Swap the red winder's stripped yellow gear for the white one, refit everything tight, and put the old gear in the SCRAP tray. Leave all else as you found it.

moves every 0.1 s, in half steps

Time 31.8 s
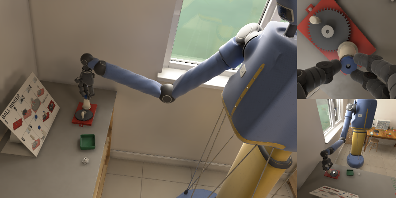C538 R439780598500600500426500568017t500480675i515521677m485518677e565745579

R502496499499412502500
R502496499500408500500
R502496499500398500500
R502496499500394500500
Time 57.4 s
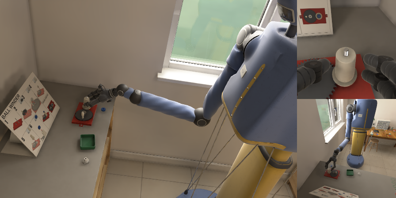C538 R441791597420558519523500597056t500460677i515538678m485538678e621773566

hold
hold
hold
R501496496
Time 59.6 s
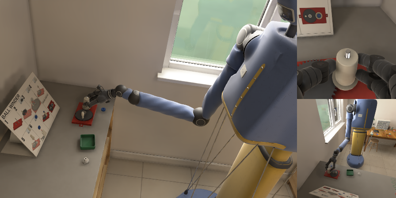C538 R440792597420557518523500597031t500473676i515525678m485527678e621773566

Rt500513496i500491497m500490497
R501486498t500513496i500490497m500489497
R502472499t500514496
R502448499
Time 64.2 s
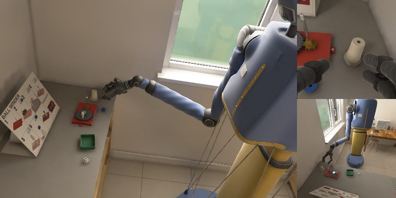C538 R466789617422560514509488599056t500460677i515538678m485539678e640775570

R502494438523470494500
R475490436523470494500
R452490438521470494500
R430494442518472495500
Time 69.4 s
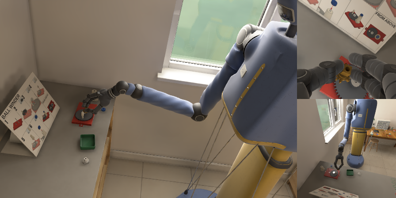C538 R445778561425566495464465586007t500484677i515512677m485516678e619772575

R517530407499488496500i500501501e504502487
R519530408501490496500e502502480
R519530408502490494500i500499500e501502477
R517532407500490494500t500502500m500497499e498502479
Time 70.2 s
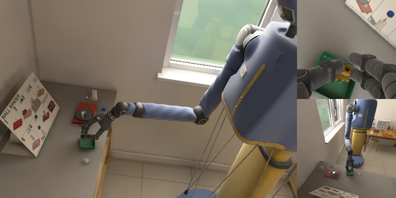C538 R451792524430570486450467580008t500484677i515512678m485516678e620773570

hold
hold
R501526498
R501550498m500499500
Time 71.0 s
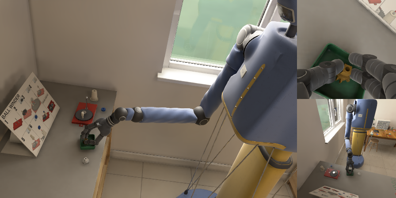C538 R451803524431571485450467580008t500484677i515513678m485516678e622773569

hold
hold
R501496498500502500500t500501500
Rt500501500m500499500
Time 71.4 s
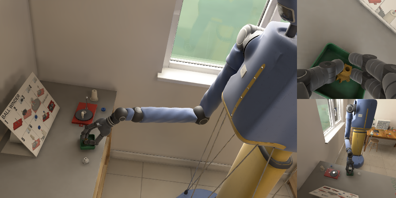C538 R451803524431571486450467580008t500484677i515513678m485516678e621773570

R502498499t500499500i500501500m500501500
Rt500498500i500503500m500502500
Rt500496500i500504500m500504500
Rt500495500i500505500m500505500
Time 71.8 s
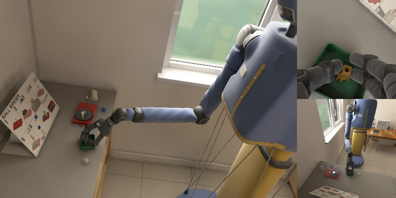C538 R451803524431571486450467581012t500482677i515515678m485518679e621773570

Rt500491500i500510500m500508500
hold
hold
hold
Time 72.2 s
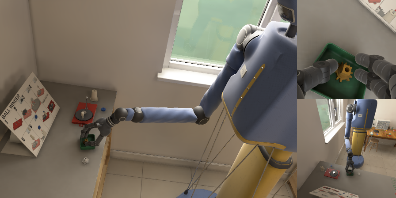C538 R451803524431571486450467581029t500474677i515524678m485526679e621773570

R502490499
R502464499i500501500
R508440494500496500500
R535446475499484502500m500500499
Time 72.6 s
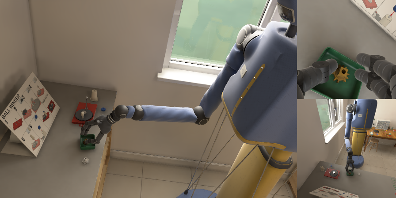C538 R452796523431571485449467580030t500473677i515525678m485526679e621773569

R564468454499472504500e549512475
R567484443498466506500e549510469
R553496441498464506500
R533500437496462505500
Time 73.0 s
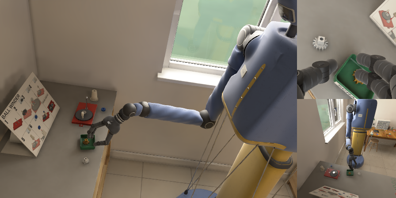C538 R465792512433568469434465566031t500473677i515526678m485526678e631775563

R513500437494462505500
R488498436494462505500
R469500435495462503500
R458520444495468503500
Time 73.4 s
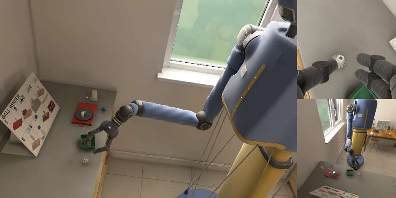C538 R463792498442564450419464547031t500473677i515526678m485526678e621773558

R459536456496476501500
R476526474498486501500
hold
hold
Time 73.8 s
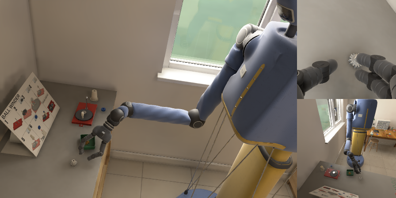C538 R457797492448563442415464538031t500473677i515526678m485526678e612770558

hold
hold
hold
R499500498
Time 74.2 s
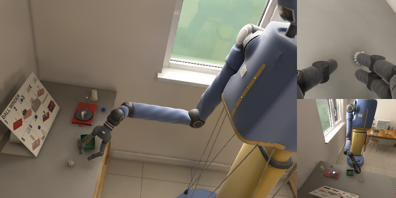C538 R457797492448563442415464538031t500473677i515526678m485526678e612770558

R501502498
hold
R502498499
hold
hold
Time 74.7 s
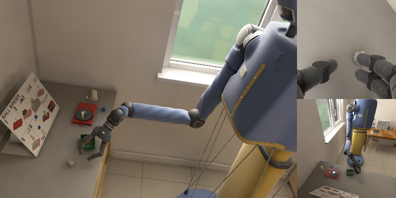C538 R457798492448563442415464538031t500473677i515526678m485526678e612770558

R466490481501512498500
R429484466501524498500
R416494458500526500500
R425508463501524502500
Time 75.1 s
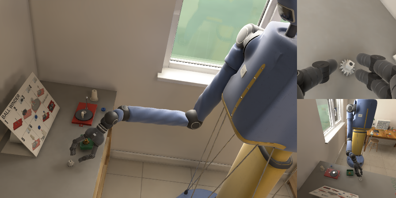C538 R444797486442563449420465549031t500473677i515526678m485526678e605768552

R456506479501516502500
R490498493
hold
hold
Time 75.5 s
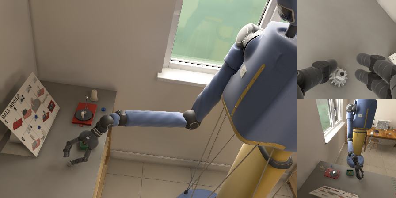C538 R439798484438563453424464554031t500473677i515526678m485526678e603767550

R501498498
hold
R501508498t500502499i500499500
R501524498t500506498i500497499m500497499
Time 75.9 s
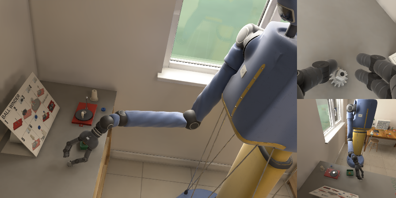C538 R438799484438563454424464554030t500473677i515526678m485526678e603767550

R501530498t500502499i500499500m500499500
R502526499t500504499i500497499m500497499
R502514499t500506498i500495499m500495499
R502504499t500508498i500494499m500494499
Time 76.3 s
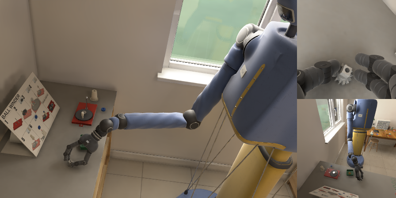C538 R438805484438563453424464554021t500479675i515522677m485523677e603767551

Rt500496502i500501501m500501501
hold
hold
hold
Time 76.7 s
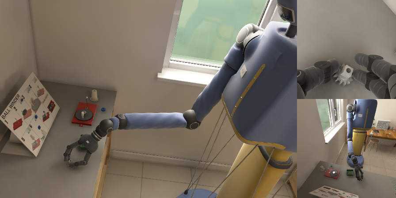C538 R438805484438563454424464554025t500475677i515523678m485523678e603767551

hold
R502496499
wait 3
R502498501
R501498502
hold
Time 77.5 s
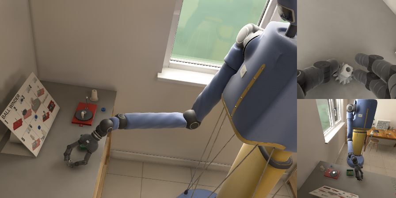C538 R438805484438563454424464554026t500475677i515523678m485523678e603767551

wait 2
Rt500505500i500496500m500496500
hold
Rt500506500i500495500m500496500
Rt500505500i500495500m500496500
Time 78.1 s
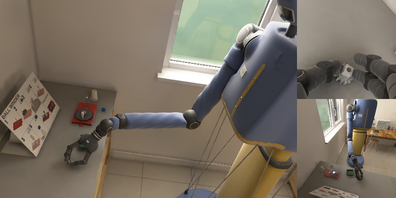C538 R438805484438563454424464554017t500480677i515519678m485520678e603767551

Ri500495500m500496500
Ri500497500m500496500
Rt500504498i500498499m500498499
Rt500507497i500497498m500496498
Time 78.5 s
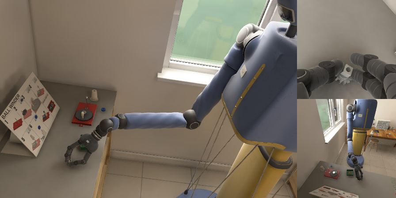C538 R438805484438563454424464554010t500484677i515515678m485517678e603767551

R502482501500502500500t500505498i500498499m500498499e494500507
R502454507m500497499
R504442530500506500500m500496499
R503454566500514500500t500502500
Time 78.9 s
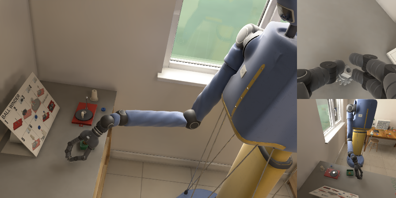C538 R438797488436563455425464556007t500486676i515513677m485517678e604768552

R504466591500518500500t500503499i500499500
R502470599500518500500t500504499m500495499
R502472599502518501500t500505498i500498499m500495498
R502474597502518501500t500505498i500498499m500494498
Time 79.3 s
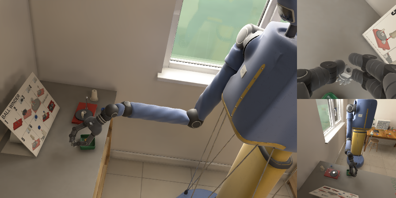C538 R439791509431563464433464566006t500487676i515512676m485517678e609770558

R502472597500518500500e511504533
R500470598500518500500i500499500
R502472599502518501500t500503500i500501501m500495499
R502474597502518501500t500503499
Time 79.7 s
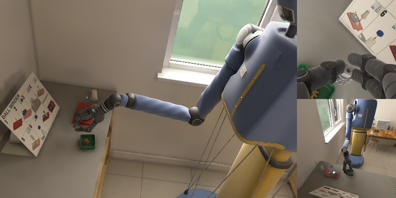C538 R439785532427563474443464574005t500487676i515511676m485517678e612771564

R502472597500518500500t500502500m500496499
R502470597500518500500i500501500
R502470597502516501500t500500499i500502501m500498499e500498534
R502472597502516501500t500500499e497496537
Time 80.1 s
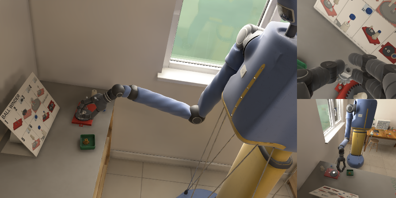C538 R439780554424563483453464581006t500486677i515512677m485517678e614771570

R501472601502516501500e495496532
R502472597500514500500t500501500i500501500e492496527
R502472597500514500500t500502500m500497499e490496526
R502474597502514501500
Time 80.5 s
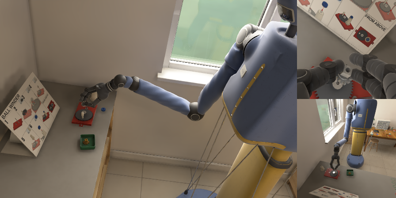C538 R439774577423563492462465585008t500485676i515514677m485517678e613770576

R502484592502510501500
R501498588500506500500t500502499i500499500
R502506563
R504502528m500498499
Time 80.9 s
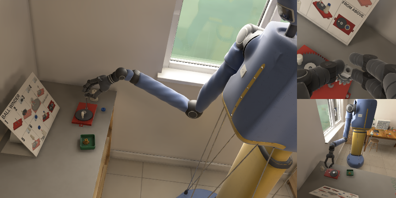C538 R439774596422563495466465587007t500486676i515513677m485517678e611769579

Rt500501500i500501500
Rm500498500
hold
R501498496499506502500
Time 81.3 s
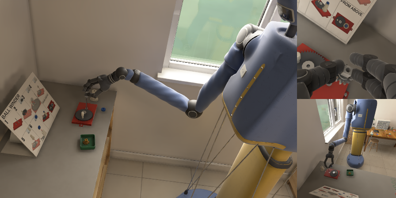C538 R439773597422563496466464587008t500485677i515514677m485517678e611769579

R499500496495512503500m500498499
R502502494495512503500
R502506494m500499499
R501510496t500501500
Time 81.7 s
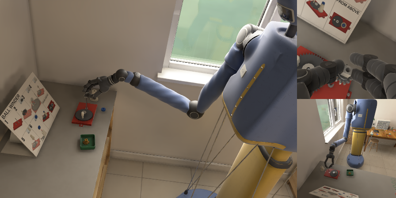C538 R439775596421562499473466590008t500485677i515514677m485517678e614770579

R502512499
R502508499
hold
hold
